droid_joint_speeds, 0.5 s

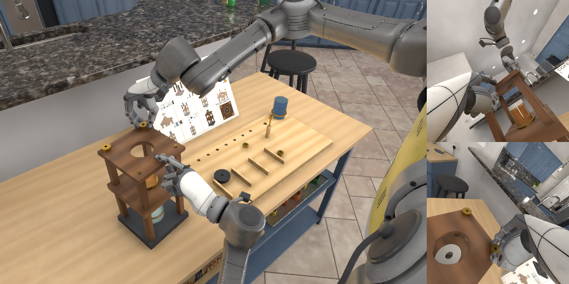R joints 84 37 -88 98 50 -59 76, 718 6 321, 0 0 -100, 96 29 0, 13, tips 16 35 134, 25 67 136, 7 62 133, -11 47 60. L joints 18 30 -65 105 -71 -73 98, 569 90 251, 87 6 -49, -49 -4 -87, 0, tips 27 -85 102, 32 -119 131, 5 -44 70, -11 -40 63. Torso joints 863. Base. Camera 186 463 836, 42 -64 -65, -83 -56 2

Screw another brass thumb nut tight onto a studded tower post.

[0.03, 0.03, -0.03, 0.02, 0.02, 0.02, 0.02, 0.99, -0.002, -0.010, 0.006, 0.001, 0.003, 0.002, -0.001, 0.004, 0.004, 0.000, 0.000, 0.000, 0.00, 0.00, 0.00, 0.02, 0.01, 0.00, -0.02, 1.00, 0.000, 0.000, 0.000, -0.002, -0.001, 0.001, 0.000, 0.000, 0.000, 0.000, 0.000, 0.000, -0.007, 0.000, 0.000, 0.000]
